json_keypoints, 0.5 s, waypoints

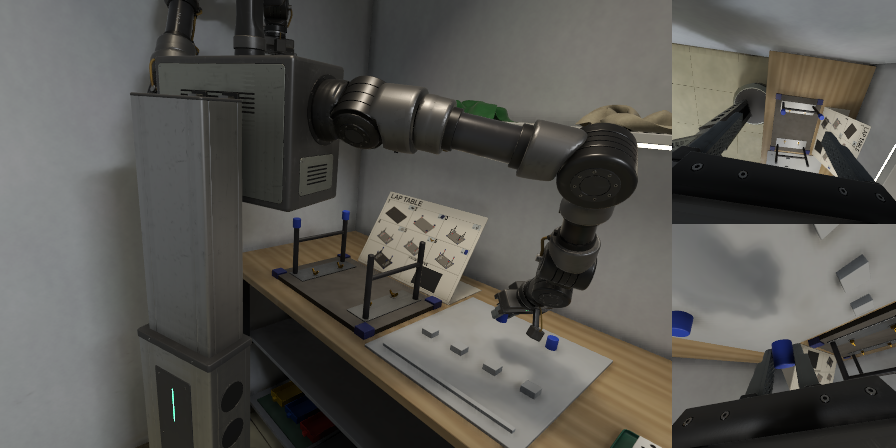R 391 -530 99, 54 44 -72, -62 78 1, 26. L 450 260 644, 0 0 -100, 90 -44 0, 110. Base. Camera -601 -594 573, 83 47 -29, 51 -86 6
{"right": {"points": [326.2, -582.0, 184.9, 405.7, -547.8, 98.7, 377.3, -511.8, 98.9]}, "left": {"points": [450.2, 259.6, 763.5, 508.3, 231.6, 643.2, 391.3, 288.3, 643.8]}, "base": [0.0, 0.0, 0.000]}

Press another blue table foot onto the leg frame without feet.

{"right": {"points": [329.3, -479.0, 245.0, 362.6, -400.6, 159.9, 343.5, -394.7, 160.3]}, "left": {"points": [450.3, 259.6, 763.6, 508.4, 231.5, 643.3, 391.4, 288.3, 643.9]}, "base": [0.1, 0.0, 0.000]}
